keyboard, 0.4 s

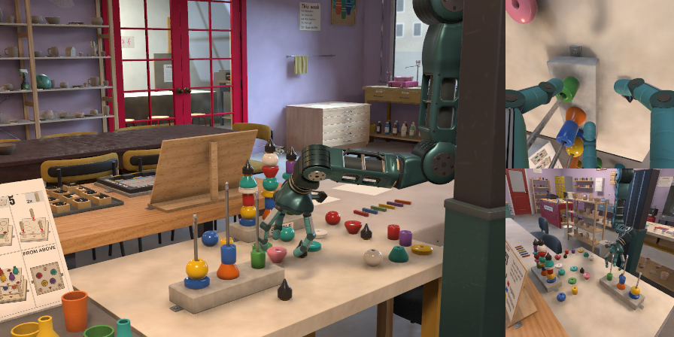R 60 439 1348, -28 95 10, 14 15 -98, 75, tips 0 -47 153, 38 22 152, -40 23 153. Base. Camera 549, 0 19 98, 100 1 0

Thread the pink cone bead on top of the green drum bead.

> d22 f14 w92 k1 q4 l4 z20 thumb 0 -2 0 index 2 2 1 middle -1 1 0
